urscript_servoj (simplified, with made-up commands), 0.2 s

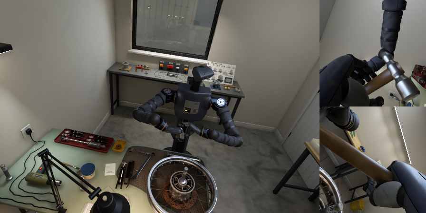R joints 77 35 -50 81 114 -65 -69, 619 -71 396, 42 47 -78, -22 88 41, 0, tips 35 64 103, 20 40 65, 5 39 65, -10 37 59, -24 37 54. L joints 51 31 -47 113 119 -44 -80, 429 -71 336, 24 -83 -51, 51 55 -66, 38, tips 15 -20 124, 21 -72 125, 4 -73 125, -12 -73 121, -27 -75 109. Torso joints 671. Base. Camera 1421 -164 1157, -84 -7 -54, -15 98 11
right: servoj([1.3485, 0.6140, -0.8656, 1.4076, 1.9879, -1.1304, -1.2058])
right: rq_move(255)
right: set_thumb([0.035, 0.064, 0.103])
right: set_index([0.020, 0.040, 0.065])
right: set_middle([0.005, 0.039, 0.065])
right: set_ring([-0.010, 0.037, 0.059])
right: set_little([-0.024, 0.037, 0.054])
left: servoj([0.8824, 0.5450, -0.8268, 1.9683, 2.0719, -0.7669, -1.3969])
left: rq_move(154)
left: set_thumb([0.015, -0.020, 0.124])
left: set_index([0.021, -0.072, 0.125])
left: set_middle([0.004, -0.073, 0.125])
left: set_ring([-0.012, -0.073, 0.121])
left: set_little([-0.027, -0.075, 0.109])
set_torso([0.671])
set_base([0.000, 0.000, 0.0000])

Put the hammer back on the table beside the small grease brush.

right: servoj([1.3559, 0.6092, -0.8677, 1.3937, 1.9978, -1.1455, -1.1910])
right: set_thumb([0.034, 0.065, 0.102])
right: set_index([0.020, 0.047, 0.056])
right: set_middle([0.005, 0.047, 0.060])
right: set_ring([-0.010, 0.044, 0.052])
right: set_little([-0.022, 0.040, 0.054])
left: servoj([0.8809, 0.5413, -0.8300, 1.9665, 2.0681, -0.7645, -1.3980])
left: rq_move(163)
left: set_thumb([0.015, -0.022, 0.124])
left: set_index([0.021, -0.071, 0.125])
left: set_middle([0.004, -0.072, 0.125])
left: set_ring([-0.013, -0.073, 0.122])
left: set_little([-0.028, -0.074, 0.109])
set_base([0.000, 0.000, -0.0002])
